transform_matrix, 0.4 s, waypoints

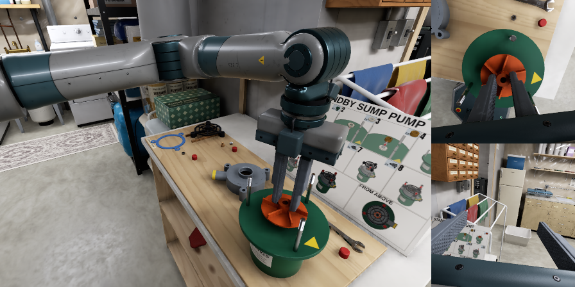R 520 -382 536, 98 19 -7, 18 -98 -3, 128. L 577 -84 179, 0 0 -100, 35 -94 0, 24. Base. Camera 298 -293 491, 44 74 -50, 86 -52 -1
right matrix: 0.077 0.184 0.980 0.520 -0.019 -0.982 0.186 -0.382 0.997 -0.033 -0.072 0.536; gripper: 0.128
left matrix: 0.938 0.347 0.001 0.577 0.347 -0.938 0.001 -0.084 0.001 0.000 -1.000 0.179; gripper: 0.024
base: 0.000 0.000 0.000

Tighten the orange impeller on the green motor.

left matrix: 0.768 -0.640 0.000 0.576 -0.640 -0.768 0.001 -0.083 0.000 -0.001 -1.000 0.179; gripper: 0.000
